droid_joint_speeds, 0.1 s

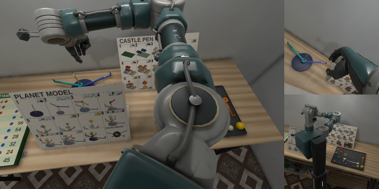R joints 87 66 -87 111 52 -97 99, 529 -338 282, -1 0 -100, 56 -83 0, 30, tips 15 24 124, 23 70 125, 6 70 125, -10 40 66, -21 39 60. Torso joints 746. Base. Head -62 58. Camera 86 -67 693, 25 -47 -85, -88 -47 0

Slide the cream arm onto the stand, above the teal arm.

[0.00, 0.00, 0.00, 0.01, 0.00, 0.00, 0.00, 0.68, 0.000, 0.000, 0.000, 0.000, 0.000, 0.000, 0.000, 0.000, 0.000, 0.000, 0.000, 0.000, 0.000, 0.000, 0.000, 0.000, -0.005, 0.058, -0.38, 0.00, 0.00]
